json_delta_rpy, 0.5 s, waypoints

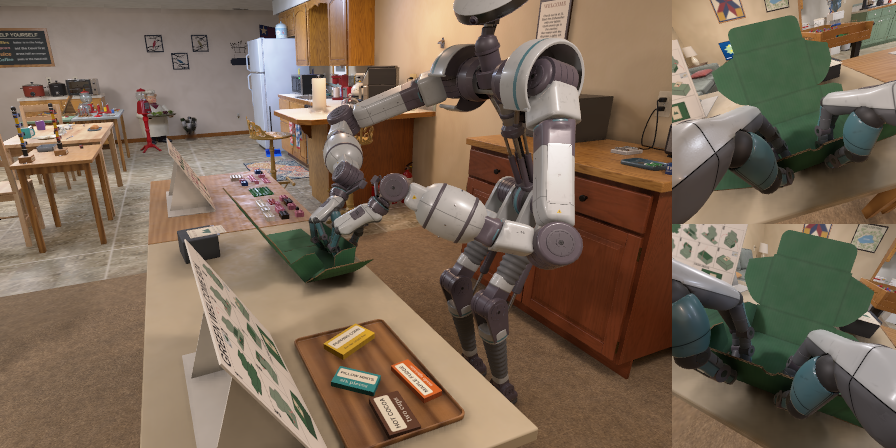R 663 -14 23, -1 33 -94, 100 7 1, 0, tips 21 41 153, 30 59 153, 6 60 150. L 650 75 50, 2 -34 -94, -100 -7 0, 14, tips 22 -41 153, 29 -74 155, 6 -76 155. Base. Camera 1126 1207 586, -35 -87 -35, -93 38 -2

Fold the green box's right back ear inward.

{"right": {"position": {"x": -1.4, "y": 0.1, "z": -7.5}, "rotation": {"roll": 0.6, "pitch": 0.5, "yaw": -0.1}, "thumb": {"thumb_x": 0.0, "thumb_y": 15.1, "thumb_z": -4.5}, "index": {"index_x": -0.3, "index_y": -5.4, "index_z": -2.2}, "middle": {"middle_x": -1.0, "middle_y": 4.0, "middle_z": 5.0}}, "left": {"position": {"x": 4.9, "y": -0.3, "z": -23.6}, "grip": 0.02, "thumb": {"thumb_x": 0.1, "thumb_y": -2.8, "thumb_z": -0.7}, "index": {"index_x": 0.0, "index_y": 9.6, "index_z": 0.1}, "middle": {"middle_x": 0.0, "middle_y": 9.4, "middle_z": -0.5}}}
